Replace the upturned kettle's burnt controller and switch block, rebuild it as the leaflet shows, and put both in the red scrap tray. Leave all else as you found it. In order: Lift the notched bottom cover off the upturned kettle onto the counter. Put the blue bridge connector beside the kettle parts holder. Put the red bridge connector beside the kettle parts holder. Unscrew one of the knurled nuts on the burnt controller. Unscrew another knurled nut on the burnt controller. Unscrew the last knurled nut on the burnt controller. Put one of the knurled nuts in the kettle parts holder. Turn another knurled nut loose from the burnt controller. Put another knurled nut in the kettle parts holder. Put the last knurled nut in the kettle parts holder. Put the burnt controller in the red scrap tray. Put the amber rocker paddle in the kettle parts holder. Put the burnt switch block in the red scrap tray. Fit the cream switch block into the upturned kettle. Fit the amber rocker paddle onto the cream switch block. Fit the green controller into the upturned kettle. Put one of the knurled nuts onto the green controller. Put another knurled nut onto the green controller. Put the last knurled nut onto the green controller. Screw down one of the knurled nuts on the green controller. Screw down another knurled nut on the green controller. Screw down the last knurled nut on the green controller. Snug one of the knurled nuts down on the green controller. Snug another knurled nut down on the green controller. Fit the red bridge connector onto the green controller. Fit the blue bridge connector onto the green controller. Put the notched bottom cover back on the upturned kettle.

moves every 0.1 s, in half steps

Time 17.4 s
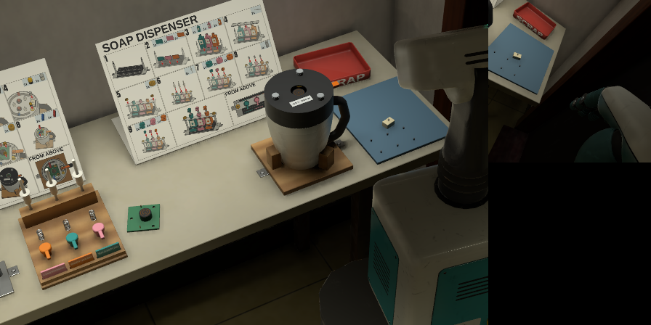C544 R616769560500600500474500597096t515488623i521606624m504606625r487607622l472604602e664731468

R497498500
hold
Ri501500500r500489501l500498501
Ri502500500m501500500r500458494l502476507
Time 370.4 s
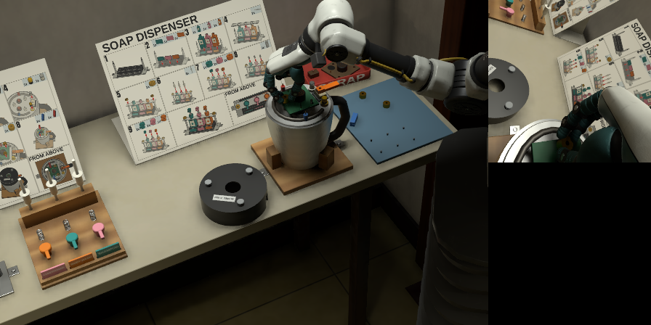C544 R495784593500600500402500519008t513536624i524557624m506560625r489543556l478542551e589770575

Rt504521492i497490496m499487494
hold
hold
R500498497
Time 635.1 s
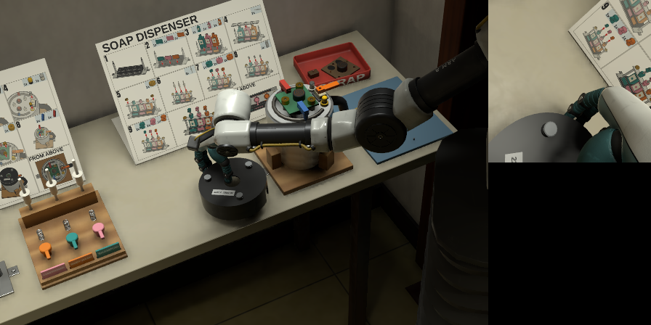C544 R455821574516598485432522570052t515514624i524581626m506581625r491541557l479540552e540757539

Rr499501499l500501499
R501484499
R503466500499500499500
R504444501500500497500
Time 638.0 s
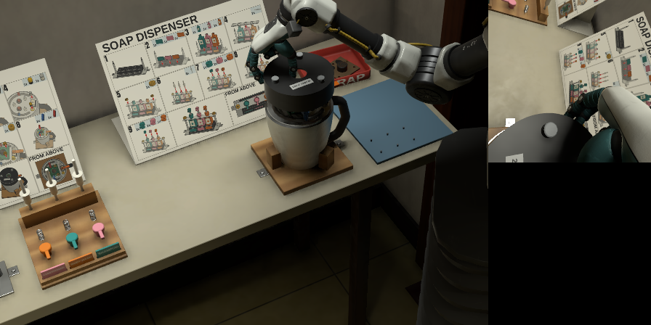C544 R491773599517598496403518517052t514514624i524581626m507581625r490543556l478541551e571763577

R499520496
R500526497
R500526497
R503524497t503529493m499484496
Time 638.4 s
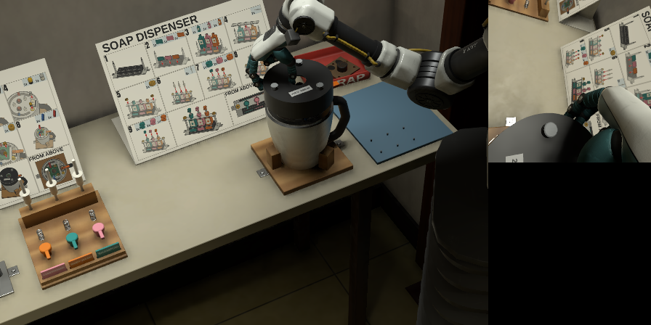C544 R490778599518598496403518518052t514514624i524581626m507581625r490543556l478541551e572765576

R503520497
R503514497
R500510497
R500506497
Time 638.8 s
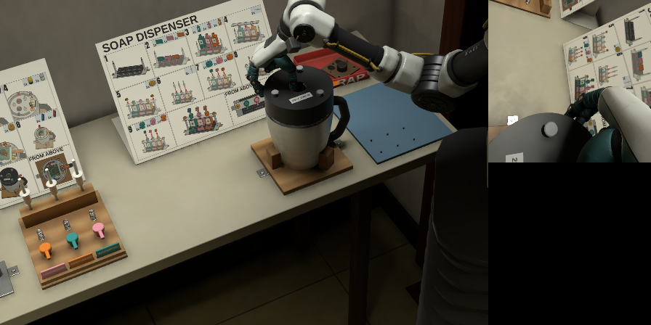C544 R491783599518598496403518518052t515514624i524581626m506581625r490543556l478541551e573766575

R501502499
R503500497
hold
Rt503528494i498483497
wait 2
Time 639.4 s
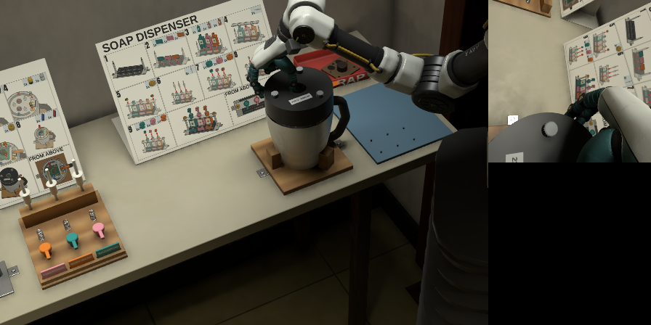C544 R491783599518598496403518518052t515514624i524581626m506581625r490543556l478541551e573766574

Rt501515498i499492499m500492498
Rt499500500i501500500m500500501
Rt500498500i500502500m500502500
Rt500496500i500504500m500504500
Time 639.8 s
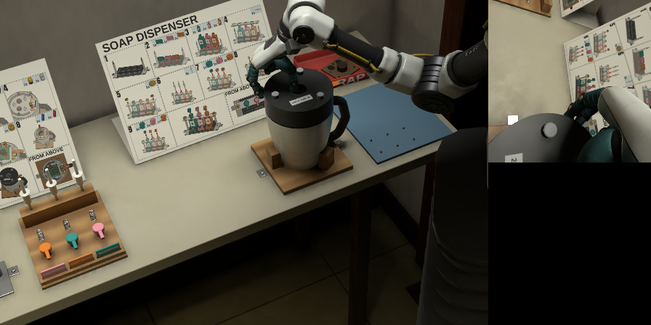C544 R491783599518598496403518518056t515512624i524583625m506583626r490543556l478541551e573766574

Rt500491500i500508500m500508499r500499502l500499501
R501498499500500503500i500507500r500497503l500499504
Rt500492500i500502500m500502500r500498506l500499503
Rr500499504l501499505
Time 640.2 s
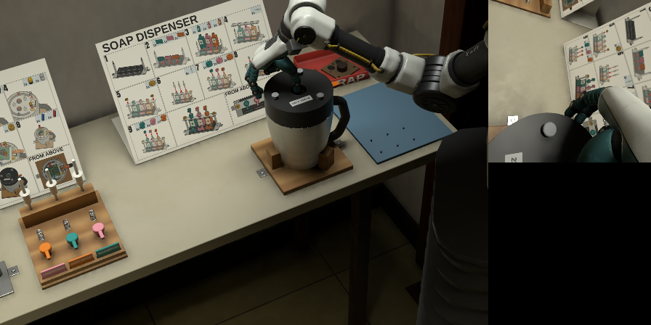C544 R491784599517598496403517518071t515503624i524589625m506589625r490540561l478540554e574766575

Rt501498500i500498500r500500503l501499504
Rt500502500r500500502l501499504
Rt500503500r500500502l500500502
Rt500503500r500500502l500500502
Rt500502500r500500502
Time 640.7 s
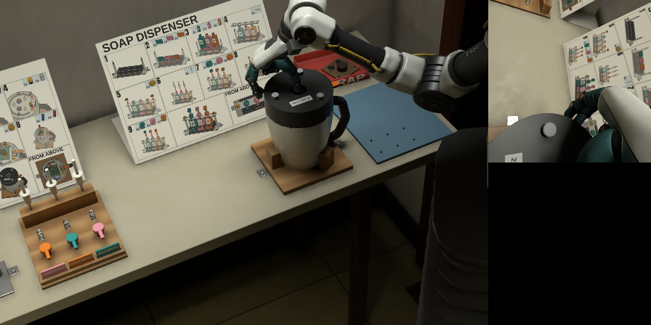C544 R491783599517598496403517518069t515504624i524588625m506588625r490540564l479539559e574766575

R500496497501500499500r500500502
R500490497500500494500
R499484499500500489500
R497480500
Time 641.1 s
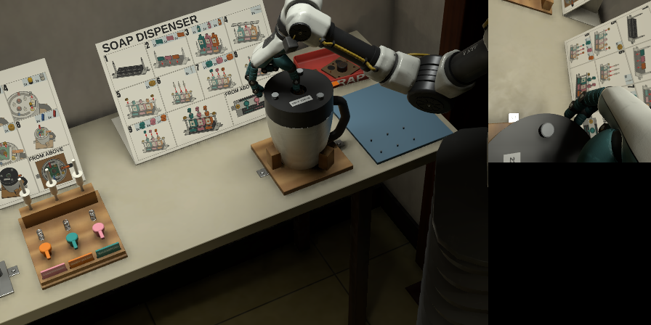C544 R491782599522598496404522518068t515505624i524588625m506588625r490540566l479539560e571765574

R493482499
R489488500
R482492502
R479496502
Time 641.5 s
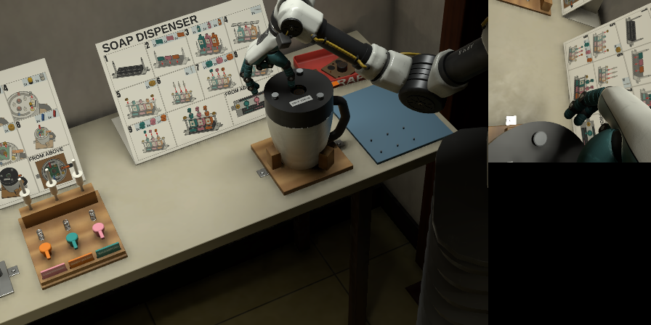C544 R487780600522597496404522518068t515505624i524588625m506588625r490540566l479539560e566764573

R480500500
R489506500
R496508499
R501510499
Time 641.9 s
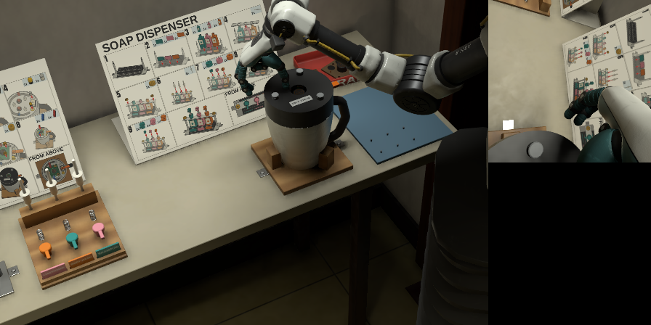C544 R485782600522597496404523518068t515505624i524588625m506588625r490540566l479539560e564763571

R503512497
R503508497
hold
Rt500502501
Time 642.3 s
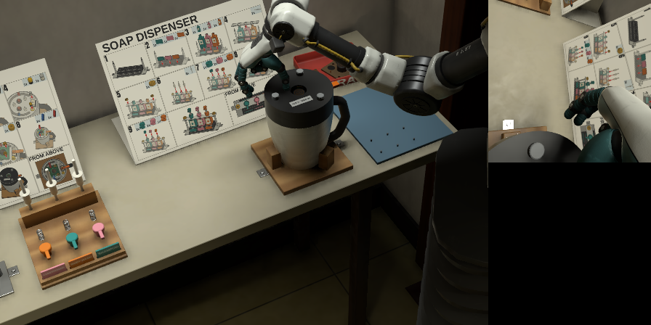C544 R485783600523597496404523518069t515504624i524588625m506588625r490540566l479539560e564763571

R504506499
Rt500503501
R504500499
R506490497
R506484497t500503500
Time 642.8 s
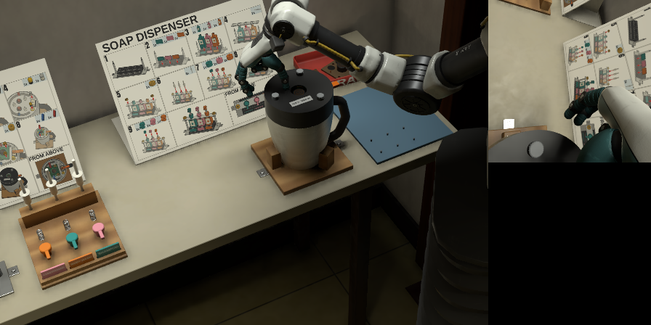C544 R485782600523597496404523518067t515506625i524588625m506588625r490540566l479539560e564763571

R507482496
R514486494t500500499
R523490491t500498500
R525498491t500498500
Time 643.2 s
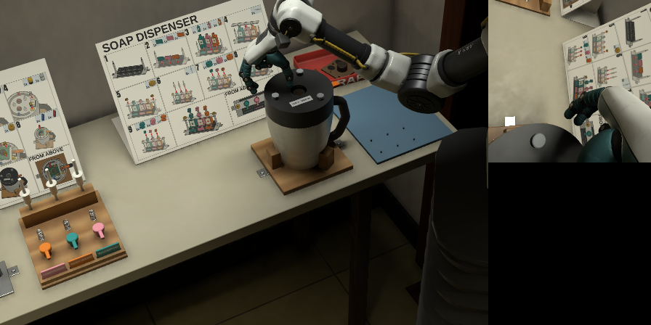C544 R488780599522597497404522518067t515506624i524588625m506588625r490540566l479539560e566764573

R523506494
R514510497
R506514497
R501512496
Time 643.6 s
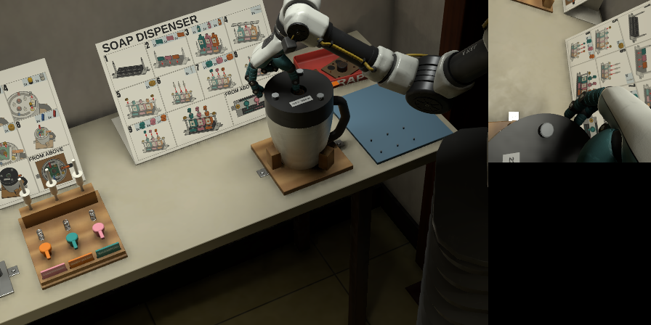C544 R491783599522597496404522518068t515506625i524588625m506588625r490540566l479539560e570765574

hold
hold
hold
Rt500511500i500488500m500488500
hold
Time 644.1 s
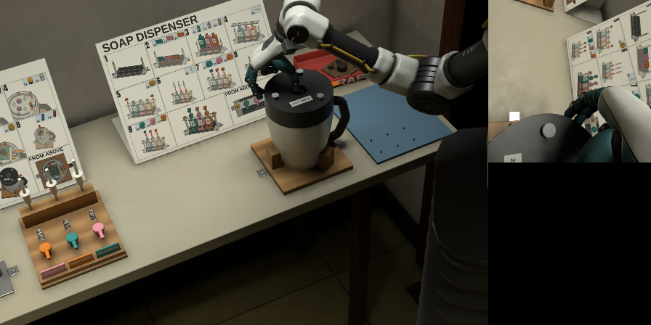C544 R491784599522597496404522518064t515507625i524586626m506586626r490540566l479539560e570766573

Rt500511500i500489500m500488500
Rt500499500i499500500m500499499
Rt501508499i499497499m500496498r500500499l500500499
Rt501518498i499493499m500492498r500500497l501500497
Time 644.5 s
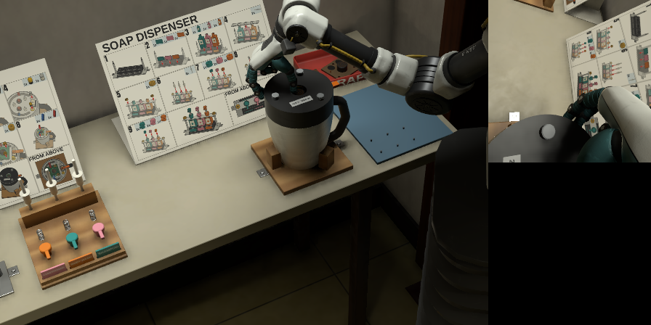C544 R490784599522597496404522518056t515511625i524582626m506582626r490540566l479539560e570765573

Rt502524496i499488498m500488497
Rt501522497i499488499r500500497
R501496499t501523496i499486498m500485497r500500497l501500497
R501492499
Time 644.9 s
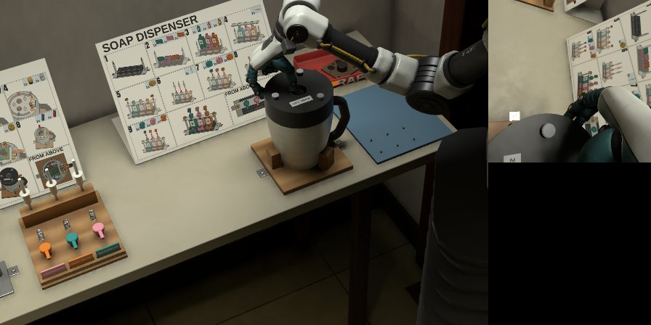C544 R491783599522597496404523518054t515513624i524582625m506582625r490540562l479539556e570765573

Rr500500497
R503492497r500501497l500500498
hold
hold
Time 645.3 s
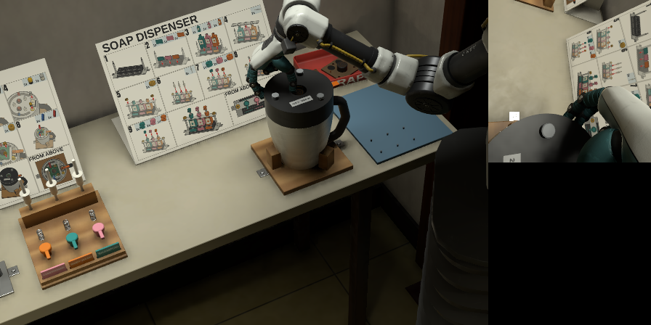C544 R491783599522597496404523518053t515513624i524581625m507581626r491541558l479539553e570765573

R503494497r499501498l500501498
R503498497t501517498i499490499m499489498r500501499l500501499
Rt500506500i500497500m500496500r500501500l501500500
Rt500499500i500501500m500501500r500499501l500499501
Rt500497500i500503500m500503500r500499501
Rt500495500i500505500m500505500
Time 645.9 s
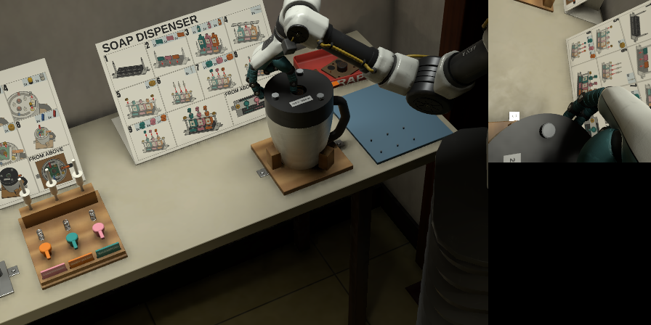C544 R491783599522597496404522518057t515511625i525584625m506584626r490540558l479539553e570765573

Rt500493500i499506500m500506500r500500502l500500502
Rt500495500i499504500m500504500
Rt500498500i499501500m500501499r500501505l500501504
Rr500500504l500500503
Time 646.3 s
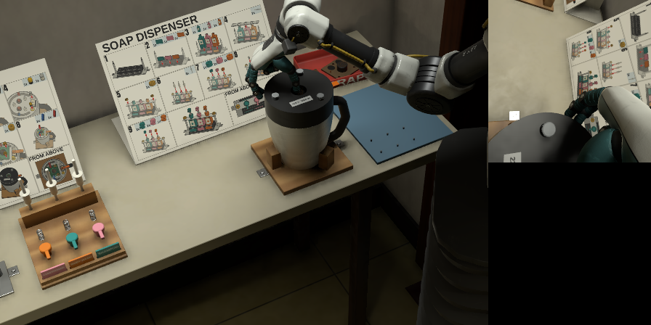C544 R491784599522597496404522518068t515505625i524589625m506589626r490540561l478539555e571766573

R500496497i500499500r500500504l500500503
hold
Rr500500502l501500502
hold
hold
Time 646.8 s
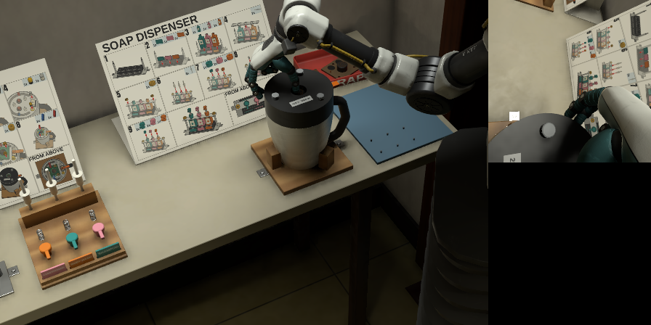C544 R491784599522597496404522518067t515506625i524588625m506588625r490540565l479539559e570765573

R500476497
R501456496t500494500i500506500m500506500
R503434494t500489500i500511500m500511500
R506426489500496503500r500500501
